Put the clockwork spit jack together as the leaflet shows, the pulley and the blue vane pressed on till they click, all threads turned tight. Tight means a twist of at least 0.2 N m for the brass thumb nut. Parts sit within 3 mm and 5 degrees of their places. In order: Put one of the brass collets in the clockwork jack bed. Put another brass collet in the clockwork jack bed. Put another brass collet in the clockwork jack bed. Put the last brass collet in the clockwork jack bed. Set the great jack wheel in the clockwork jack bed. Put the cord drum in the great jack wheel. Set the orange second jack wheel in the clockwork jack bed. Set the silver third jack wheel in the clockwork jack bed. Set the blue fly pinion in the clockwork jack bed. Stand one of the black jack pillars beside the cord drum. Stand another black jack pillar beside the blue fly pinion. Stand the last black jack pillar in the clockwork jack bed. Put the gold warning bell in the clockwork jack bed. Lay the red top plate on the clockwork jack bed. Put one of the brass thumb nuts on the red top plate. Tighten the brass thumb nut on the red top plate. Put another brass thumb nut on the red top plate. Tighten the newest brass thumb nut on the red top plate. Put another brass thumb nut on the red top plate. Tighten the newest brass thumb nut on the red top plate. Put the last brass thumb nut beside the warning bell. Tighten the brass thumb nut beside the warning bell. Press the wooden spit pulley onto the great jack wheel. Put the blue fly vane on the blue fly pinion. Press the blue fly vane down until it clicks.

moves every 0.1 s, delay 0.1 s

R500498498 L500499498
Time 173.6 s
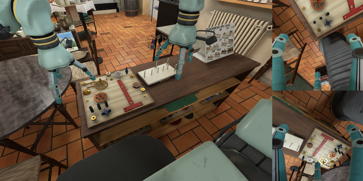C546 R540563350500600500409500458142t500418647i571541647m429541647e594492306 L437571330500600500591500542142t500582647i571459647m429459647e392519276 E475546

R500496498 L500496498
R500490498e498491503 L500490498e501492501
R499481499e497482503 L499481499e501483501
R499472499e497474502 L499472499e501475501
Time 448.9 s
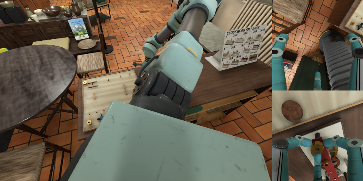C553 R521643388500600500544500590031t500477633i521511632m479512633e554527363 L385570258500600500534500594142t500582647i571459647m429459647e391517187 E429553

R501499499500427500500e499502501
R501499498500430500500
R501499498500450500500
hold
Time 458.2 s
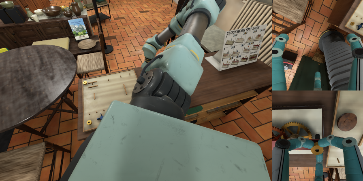C553 R521643387500600499402500522019t500482631i516501630m486513631e558530362 L385570258500600500534500594142t500582647i571459647m429459647e391517188 E429553

hold
R502498502t500507496i492499496m509490493
Rt500501500i505490500m501501501
Rt500500499i506491500m499502500
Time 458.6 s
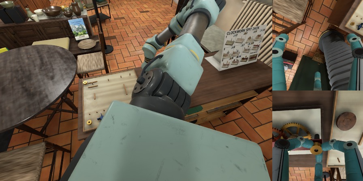C553 R520643387500600499403500523019t500480631i510511630m486512632e558530362 L385570258500600500534500594142t500582647i571459647m429459647e391517188 E429553

Rt500499499i505494499m497501500
Rt500498499i503499499m495501500
Rt500494500i507503499m492502500
Rt500494501i506506500m493500501
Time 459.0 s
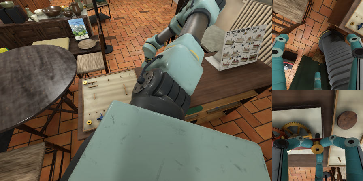C553 R521643388500600499403500524025t500479631i519505632m485515632e558530362 L385570258500600500534500594142t500582647i571459647m429459647e391517188 E429553

Rt500497501i505508501
R500498498i501505501m498498500
hold
R500492498i499501501m499499500
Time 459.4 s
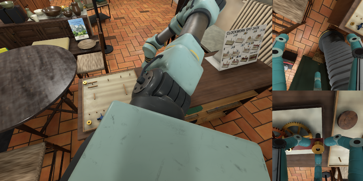C553 R521643388500600499403500524037t500474632i524512632m478514633e558530362 L385570258500600500534500594142t500582647i571459647m429459647e391517187 E429553

R500480499501498500500
R496471499501493500500e508488492
R488468498500486500500
R477475498500479500500
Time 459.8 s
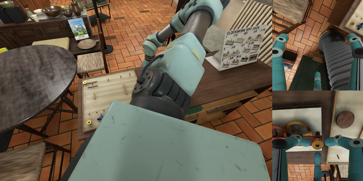C553 R520638388500600500402500522037t500474632i523513633m477513632e559527360 L385570258500600500534500594142t500582647i571459647m429459647e391517187 E429553

R466486499500475500500
R455497499500470500500
R444504499500465500500
R437506499500461500500
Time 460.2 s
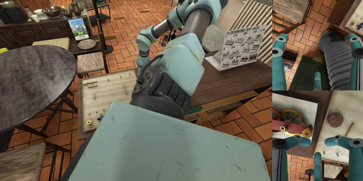C553 R510633388500600500400500494037t500474632i523513633m477513632e556528362 L384570258500600500534500594142t500582647i571459647m429459647e391517188 E429553

R433507498500459501500
R432506498500458501500
R432507498500458500500
R432506498500458500500
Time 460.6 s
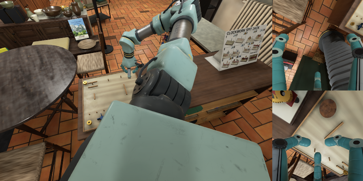C553 R487635388500600500415500448037t500474632i523513633m477513632e545541369 L385570258500600500534500594142t500582647i571459647m429459647e391517187 E429553

R432507498500458500500
R432506498501457501500
R432507498501457501500e440547503
R432506498501457501500
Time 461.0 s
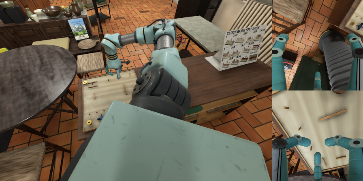C553 R463638388500600499451499413037t500474632i523513633m477513632e530561374 L385570258500600500534500594142t500582647i571459647m429459647e391517187 E429553

R432506498501458500500
R432506498501458500500
R432506498501458500500
R432506498501457501500
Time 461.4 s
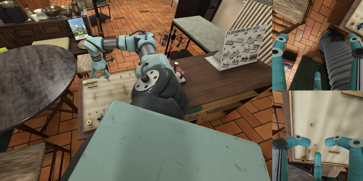C553 R439641388500600499500499400037t500474632i523513633m477513632e508572373 L385569258500600500534500594142t500582647i571459647m429459647e392517187 E429553

R433506498501458501500
R439506498501461501500
R449507498501467500500
R463511499501472500500
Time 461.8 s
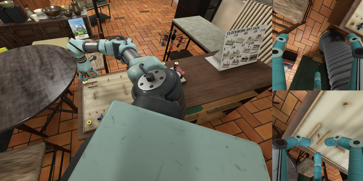C553 R416644388500600499548499412037t500474632i523513633m477513632e483574367 L385569258500600500534500594142t500582647i571459647m429459647e392517187 E429553

R476518499501477501500
R488519499501483501500
hold
R499504498
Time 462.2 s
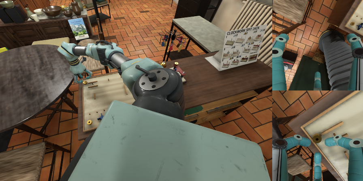C553 R406650388500600500572499430037t500474632i523513633m477513632e469576360 L385569258500600500534500594142t500582647i571459647m429459647e392517187 E429553

hold
hold
hold
hold
R502498498
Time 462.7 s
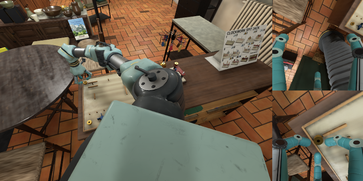C553 R405651388500600500574500432037t500474632i523513633m477513632e468577359 L385569258500600500534500594142t500582647i571459647m429459647e392517187 E429553

R502498497
hold
hold
hold
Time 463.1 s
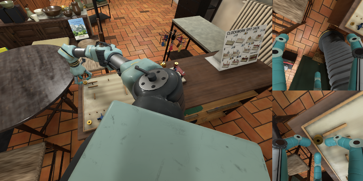C553 R405651388500600500573500432037t500474632i523513633m477513632e468577359 L385569258500600500534500594142t500582647i571459647m429459647e392517187 E429553

R502506498
R503514498
R503520497
R502519498
R501512498
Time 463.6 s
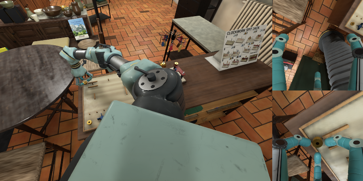C553 R405655388500600500573500432037t500474632i523513633m477513632e468579358 L385569258500600500534500594142t500582647i571459647m429459647e392517187 E429553

R501505499
hold
hold
hold
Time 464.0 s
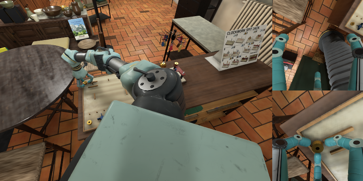C553 R405659388500600500573500432037t500474632i523513633m477513632e466581357 L385569258500600500534500594142t500582647i571459647m429459647e392517187 E429553

Rt500505500i495497500m504497500
hold
Rm504497500
Rt500503500i496498500m504498500
Ri496498500m504498500
